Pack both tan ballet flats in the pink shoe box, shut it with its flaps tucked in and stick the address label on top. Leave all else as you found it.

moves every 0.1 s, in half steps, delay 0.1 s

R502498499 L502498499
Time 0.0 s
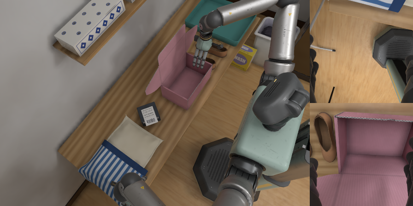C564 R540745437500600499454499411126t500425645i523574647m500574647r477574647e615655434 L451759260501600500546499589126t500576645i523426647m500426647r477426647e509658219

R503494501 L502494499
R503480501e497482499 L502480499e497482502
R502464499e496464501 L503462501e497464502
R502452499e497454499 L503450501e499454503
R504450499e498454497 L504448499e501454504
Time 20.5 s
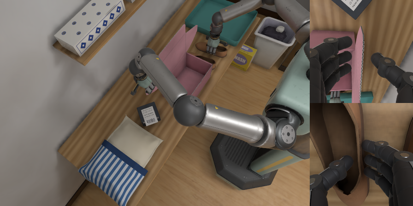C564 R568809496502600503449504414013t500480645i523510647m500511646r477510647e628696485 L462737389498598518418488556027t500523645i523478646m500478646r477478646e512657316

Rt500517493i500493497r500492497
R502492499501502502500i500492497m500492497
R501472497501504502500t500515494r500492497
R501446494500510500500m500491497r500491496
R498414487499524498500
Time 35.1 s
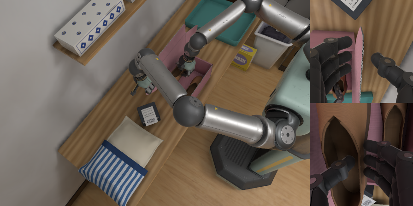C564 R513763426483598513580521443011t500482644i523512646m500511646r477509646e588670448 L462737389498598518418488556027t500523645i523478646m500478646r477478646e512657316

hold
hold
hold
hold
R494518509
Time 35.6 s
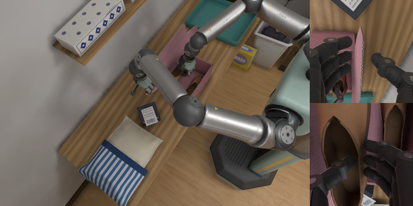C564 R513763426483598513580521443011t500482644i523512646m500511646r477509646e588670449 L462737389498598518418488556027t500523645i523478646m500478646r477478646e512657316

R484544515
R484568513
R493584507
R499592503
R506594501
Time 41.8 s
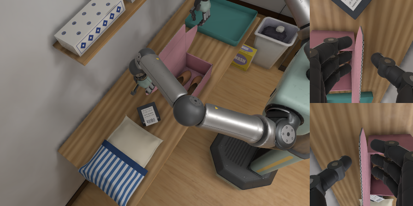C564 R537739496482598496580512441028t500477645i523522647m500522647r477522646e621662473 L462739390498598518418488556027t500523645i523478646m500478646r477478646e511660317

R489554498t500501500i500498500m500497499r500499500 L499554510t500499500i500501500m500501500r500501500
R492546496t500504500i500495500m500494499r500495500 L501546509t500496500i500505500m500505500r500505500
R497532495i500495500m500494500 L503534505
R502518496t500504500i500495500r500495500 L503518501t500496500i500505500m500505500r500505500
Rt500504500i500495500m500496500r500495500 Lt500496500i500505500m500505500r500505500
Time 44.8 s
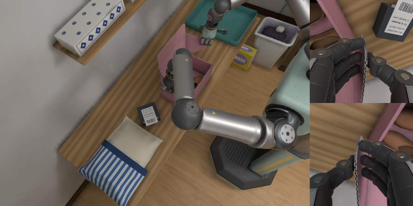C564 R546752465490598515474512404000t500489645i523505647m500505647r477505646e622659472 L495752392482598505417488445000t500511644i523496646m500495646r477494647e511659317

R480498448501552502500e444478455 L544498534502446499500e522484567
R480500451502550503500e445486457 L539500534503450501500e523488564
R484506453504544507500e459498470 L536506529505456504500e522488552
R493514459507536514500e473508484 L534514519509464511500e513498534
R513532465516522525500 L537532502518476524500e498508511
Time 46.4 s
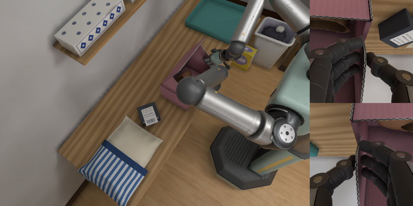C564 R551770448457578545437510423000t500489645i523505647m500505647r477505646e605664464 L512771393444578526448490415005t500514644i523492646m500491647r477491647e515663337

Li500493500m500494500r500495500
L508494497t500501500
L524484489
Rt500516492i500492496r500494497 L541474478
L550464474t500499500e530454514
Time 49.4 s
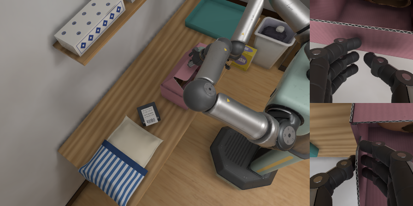C564 R551771448457578545437510423000t500489644i523506647m500505647r477505646e605664464 L526736422466579551432517428006t500513644i523491646m500489647r477489646e520648326

L517556503509500513500i500496502
L517556501i500495502e499524542
L509556492497500499500e494526528
L498554487495500496500i500500499e485532510
L490550488493500493500t500503502e478534500
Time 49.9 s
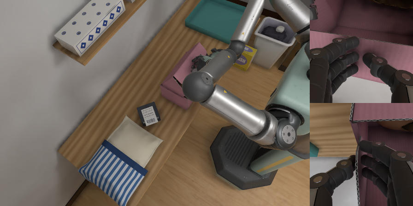C564 R551770449457578545437510423000t500489644i523506646m500505647r477505646e605664464 L529750422461574555431516429003t500510643i523487648m500489647r477489646e519654335

L486542493495500492500e480530494
L488526496t500501501i500501500r500500501e488520496
Le494510499
L497502499
hold
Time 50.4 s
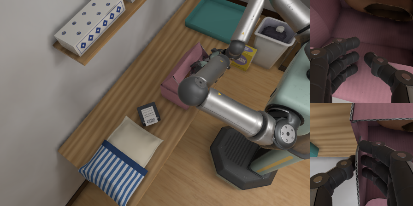C564 R551770448457578545437510423000t500489644i523505646m500505647r477505646e605664464 L528757421464577553431517429006t500513645i523489647m500489647r477489646e516657334

L500496500r500500501
L506478501
Rt500510495i500495498m500494497r500496499 L509460506499500503500
Rt500502499i500499500m500499500r500499500 L508450512501500504500
Rt500499500i500501500m500501500r500501500 L500446514
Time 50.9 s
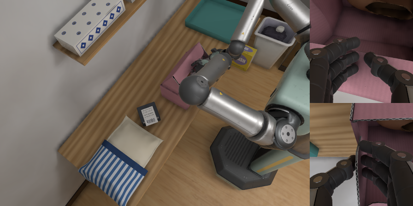C564 R550770448457578545437510423000t500489644i523506646m500505647r477506646e605664464 L529751421463576553431516429006t500513645i523489647m500489647r477490647e518653333

L491452508501498502500
Rt500499500i500501500m500501500r500501500 L485462503
Ri500501500m500501500r500501500 L490478499501500502500r500500499
R506496494t500496500i500504500m500504500r500504500
R518486483t500493500i500509500m500509500r500508500
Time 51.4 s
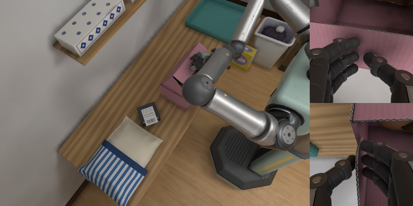C564 R551770448457578546437510423003t500487645i523508647m500507647r477507647e605664463 L527742423462575554431516429005t500512645i523489647m500489647r477489647e519649330

R529474471i500508500r500508500e496470479 Lt500501500
R540464462497500499500t500496500e500446464
R544458462493498497500t500504500i500497500m500498500r500498500e519440474
R539444472489498495500i500496500
R529430486484498494500 L503500501
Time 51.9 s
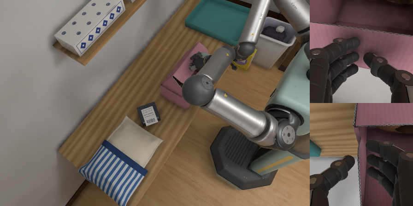C564 R560762440458580542438509422014t500483645i523514647m500514647r477514647e609651459 L527742423462575554431516429006t500512645i523489647m500489647r477489646e519650330

R512416504483498492500t500502499m500498499r500499499
R492404520483496492500t500501500r500500501
R467402534481496493500t500502499i500499499m500498499r500499500e604484535
R445410543481498493500t500506498i500496499m500496499r500497499e568494520
R424424548483498492500t500511496i500494498m500494498r500494498e524504511 Li500499500
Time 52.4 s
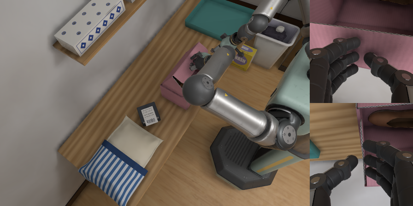C564 R557738444462588527441499420007t500486644i523511646m500511646r477511647e636644468 L527742423462575554431516429006t500513645i523490647m500489647r477489646e519650330

R409442550483496492500t500511496r500495498e487508502
R398464548482496495500t500497502i500503501m500503501r500502501e456512495
R393486544483496497500e433518489
R391510538484498498500e418528484 Lt500500501
R395530530486498497500e410538480
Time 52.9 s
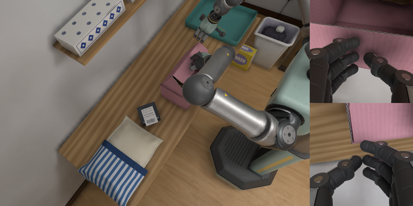C564 R531727457467594510443489418003t500490644i523510646m500510646r477510646e624648466 L527742423462575554431516429005t500512645i523489646m500489647r477489646e519650330

R405550519486496497500e410550480 Lt500501501
R425562506486496497500e422554484
R452568496485498495500e441554491
R480562484485498495500e464546500
R508550476485496495500 Lt500502501
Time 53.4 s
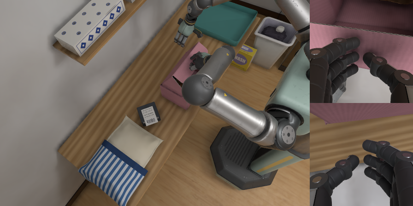C564 R510743459472596495445480419006t500488645i523511647m500511646r477511646e606661463 L527742423462575554431516429005t500512645i523489647m500489647r477489646e520649330

R525536472486496497500
R531524475 Lt500503501
R527514480
R516506487
hold
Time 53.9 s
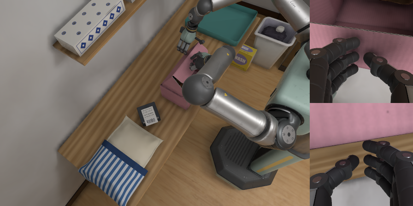C564 R516751454473596487446474420006t500488645i523511646m500511646r477511646e609664467 L527742423462575554431516429006t500513645i523489647m500489647r477489646e520649330

R502500496
Lt500502500
R506502494 L507508496
R516508487 L530532483e504506521
R522514483 L547554474499500498500e506514539
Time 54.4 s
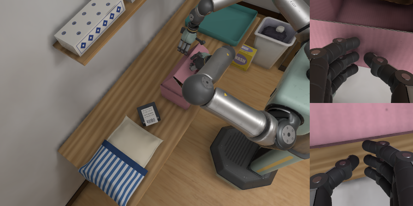C564 R516751453474596487446475420006t500488645i523510646m500511646r477511646e610665468 L528743422462575554431516429006t500513645i523489647m500489647r477489646e520650332

R525518484 L550564470e501524542
R525518484 L538564470499500498500e498530537
R522520483 L528568470497500495500t500501501e491536530
R518518483 L520570468496500493500
R516518485 L511566473496500493500
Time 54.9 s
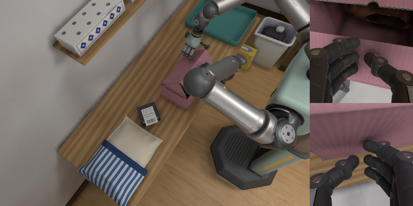C564 R523757449474596487446475420006t500488645i523511647m500511646r477511646e613666471 L539761415464577552432516429006t500513645i523489647m500489647r477489646e519657342

R515518486 L502558482497500495500t500499500
R512516490 L494546494497500495500r500500501
R511514491 L491534501
R511514491 L494524502
R511514491 L496514501e499506503
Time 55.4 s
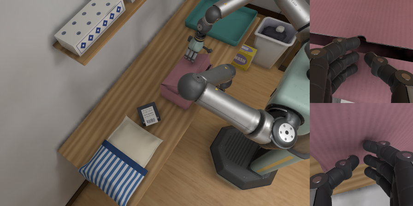C564 R526761446474596487446475420006t500488645i523511647m500511646r477511646e614669473 L539774412467580550432517429006t500513645i523489647m500489647r477488647e515667343

R511514491 L500506500r500501500e502502503
R511514491 L502500499
R511514491e493502497 L505498497r500502500
R510516489 L507496496
R510516489 L507496496
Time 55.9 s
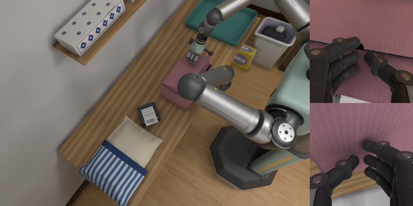C564 R527765444473596487446474420006t500488645i523511646m500511646r477511646e615670473 L540776411468580550432517429006t500513645i523489647m500489647r477489647e516667344

R511516491i500501501 L510494493r500501499
R511516491 L521486484r500500499
R511518488 L530478476500498500500
R513520484i500502501 L532474469501496497500r500499500
R516522480i500502501 L516474466506492494500t500502500i500498500m500498500r500497501
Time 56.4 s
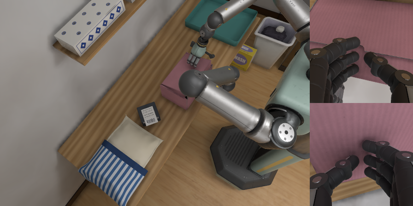C564 R529769442474596487446475420006t500488645i523510646m500511646r477511646e615672474 L545774407467580550433518428006t500513645i523489647m500489647r477490646e519664347

R516524477 L467476464511482488500t500505500i500495500m500494500r500493501
R513524477 L422482461517472482500t500508500i500492500m500492500r500491500e438510361
R508522480 L401490455523468477500i500494500r500493500e437526324
R508518483i500499500 L400496453528466477500e448552304
R508514487 L404504448530464476500e468578298
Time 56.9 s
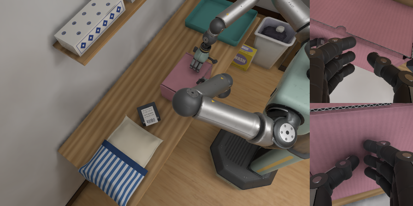C564 R533776437474596487446475420006t500488645i523512647m500511646r477511646e614675475 L529769397468577555455538419020t500519645i523482647m500482647r477482647e506669310

R508512490 L409512445531464477500e494592305
R508510495 L408520440535462480500e522596311
R505508497 L407528432539460479500e546608322
R503508498t500498501 L410536425540460484500e563606344
Rt500497501 L414542420537462488500
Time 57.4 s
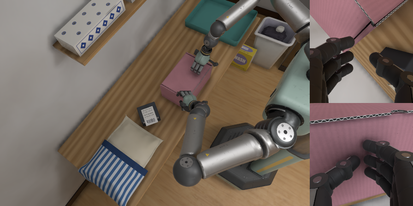C564 R534778436474596488446475420004t500489644i523511647m500511646r477511646e614676475 L504775381461565565495569428022t500521645i523481647m500481647r477481647e514695262

L419550419537464490500
Rt500496501 L424556421536464493500
Rt500496502 L428564423536464496500
R503506498 L430568426536464500500
Rt500495503 L441560443533466502500
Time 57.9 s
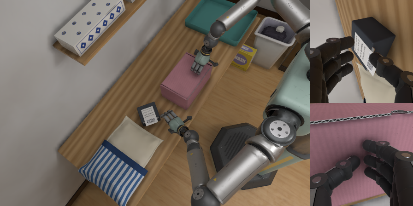C564 R534778436474596488446475420004t500489644i523511647m500511646r477511646e614676475 L481791358442547567521588457022t500521645i523481647m500481647r477481647e521708252

L454546463525472502500
Rt500495503 L474528481518482502500e491544527
Rt500495503 L491510497
L501500502503496501500
Rt500494502
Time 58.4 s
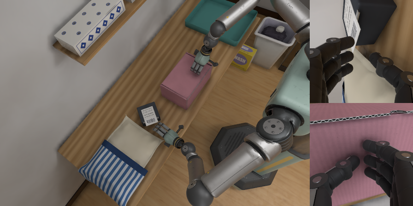C564 R534777435474596488446475420005t500488645i523511647m500511646r477511646e613676475 L472800350430534563526594477022t500521645i523481647m500481647r477481647e519716258

Rt500494502
L497500507
Rt500494503 L488504515e498512508
Rt500494503 L481506522e498514508
L479504526e498514508
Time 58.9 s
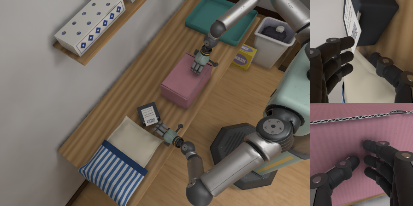C564 R534777435474596488446475420005t500488645i523511647m500511646r477511646e613676475 L471801352430534562526594478022t500521645i523481647m500481647r477481647e519718259

Rt500493503 L478498524e497510509
L480498520
L482498519t500496500i500503500m500504500r500504500
L485498517t500494500i500505500m500505500r500505500
L490496511m500505500r500505500
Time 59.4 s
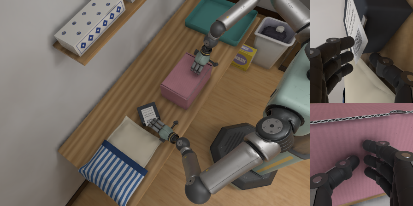C564 R534777435474596488446475420005t500488645i523511647m500511646r477511646e613676475 L465801359430534562526594478020t500520645i523482647m500482647r477482647e517720262

Rt500492503 Lt500494500i500505500m500506500r500505500
Lt500494500i500505500m500506500r500505500
Lt500494500i500505500m500506500r500505500
Lt500494500i500505500m500506500r500506500
Lt500494500i500505500m500506500r500506500
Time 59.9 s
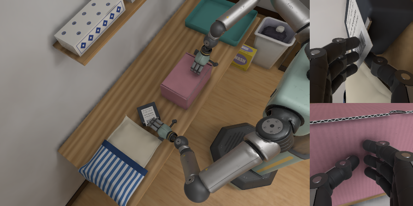C564 R534777435474596488446475420005t500488645i523511647m500511646r477511646e613676475 L464801359430534562526594478003t500511645i523490647m500491647r477490647e517720262

Li500505500r500506500
Rt500492503 Lt500497499i500501500m500502499r500501499
Lt500494497i500501499m500504498r500502498
Lt500491495i500503498m500505497r500503498
Lt500491495r500504498
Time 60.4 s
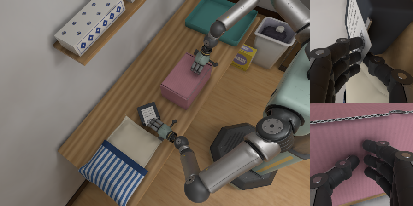C564 R534777435474596488446475420006t500488645i523511647m500511646r477511646e613676475 L464801359430534562526594478000t500509646i523492647m500492647r477493647e517720262

Lt500490495i500504498m500507497r500505498
Lt500491496
hold
Rt500491503 L503500501
hold
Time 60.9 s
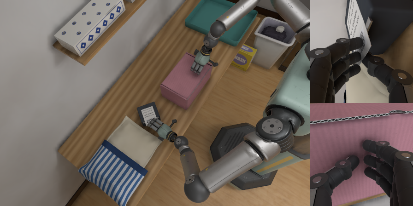C564 R534777435474596488446475420006t500488645i523511647m500511646r477511646e613676475 L464801359429534562526594478000t500508645i523493646m500493647r477493646e517720262

L502500503
hold
hold
R504486507503502493500 L505484497
R508466519507502486500t500490502i500502499m500502500r500502500 L506466491
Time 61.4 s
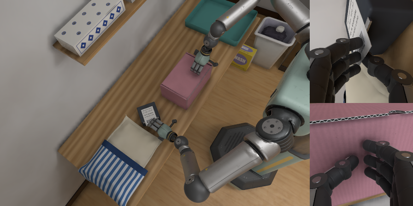C564 R534777435475596488446476420007t500487645i523511647m500511646r477511646e613675474 L464801359429534562526594478000t500508645i523493646m500493647r477493646e517719262

R510458551519502474500t500493500i500505499m500505500r500506500e463452458 L507456486498502501500
R516464583530504461500t500498498i500507500m500507500r500507500 L512448485
R514472579527504465500t500501498 L515428490500508500500m500508497r500500501
R510484556518502476500 L519410500499514498500t500494497i500501500r500501500
R506492532510502489500 L530396521498520497500
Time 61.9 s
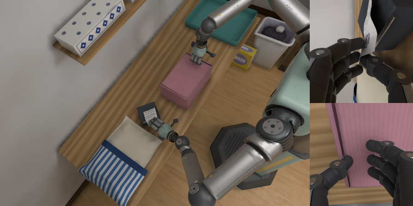C564 R537769451501600507441506419020t500479645i523517647m500517646r477517647e602666462 L466786356432535565525594476000t500506644i523495645m500492647r477497645e524709250

R506496513 L545394543496526498500
L554406560496530498500
L558422574495534496500
L560438585495536496500
L563454588495536496500
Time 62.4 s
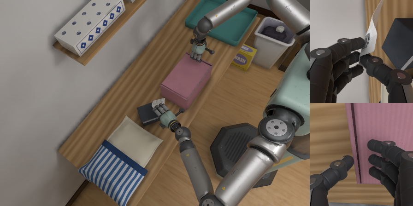C564 R538768454504599510441510420021t500480645i523518647m500518646r477518647e601665461 L479761372453539579520592466000t500506644i523495645m500492647r477497645e527702246

L568464596493538497500e452488551
L568472596493538497500
L569480598494536499500
L573490600493536500500
L572496599493534500500e447492594
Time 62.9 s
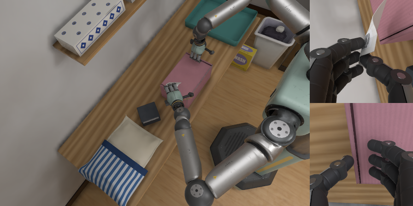C564 R537769454504599510441510420021t500480645i523518647m500518646r477518647e601665461 L498754398483545588508590456000t500506644i523495645m500492647r477498645e513701263

L571502597494532499500e453490603
R503498501 L569510594494528499500t500495498m500509496
L566516586494524499500
L548522562496518501500
L529528534498510501500
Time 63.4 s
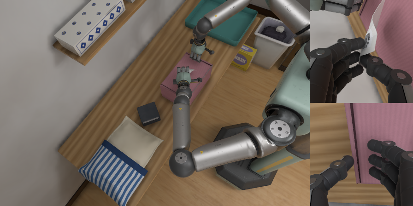C564 R537769454504599510441510420021t500480645i523518647m500518646r477518647e601665461 L516757424507550587496587451000t500506644i523495645m500492647r477497645e504700288

L511530510500504500500
L501532497
L497534492
L495530489e501510502
L492530484
